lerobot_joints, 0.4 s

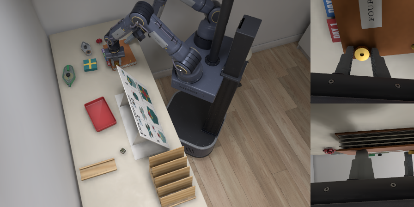R joints -32 67 -30 109 137 54 -162, 533 44 44, 54 68 -50, -78 63 0, 0. L joints -11 46 -20 96 -9 40 130, 497 230 45, 0 0 -100, -80 -60 0, 31. Torso joints 580. Base. Camera -200 1134 1394, 23 -47 -85, -90 -44 0
{"right_j1.pos": -32.3, "right_j2.pos": 66.6, "right_j3.pos": -29.6, "right_j4.pos": 108.5, "right_j5.pos": 137.3, "right_j6.pos": 53.7, "right_j7.pos": -161.9, "right_grip.pos": 0, "left_j1.pos": -10.8, "left_j2.pos": 45.5, "left_j3.pos": -20.3, "left_j4.pos": 95.7, "left_j5.pos": -9.0, "left_j6.pos": 39.8, "left_j7.pos": 130.1, "left_grip.pos": 28, "t1.pos": 580.2, "forward.pos": 0.0, "left.pos": 0.0, "turn_left.pos": 0.0}

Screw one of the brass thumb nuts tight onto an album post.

{"right_j1.pos": -32.2, "right_j2.pos": 66.8, "right_j3.pos": -29.6, "right_j4.pos": 108.4, "right_j5.pos": 137.1, "right_j6.pos": 53.1, "right_j7.pos": -161.6, "right_grip.pos": 0, "left_j1.pos": -4.2, "left_j2.pos": 44.3, "left_j3.pos": -11.1, "left_j4.pos": 95.6, "left_j5.pos": -18.6, "left_j6.pos": 41.0, "left_j7.pos": 98.3, "left_grip.pos": 16, "t1.pos": 579.9, "forward.pos": 0.0, "left.pos": 0.1, "turn_left.pos": 0.0}
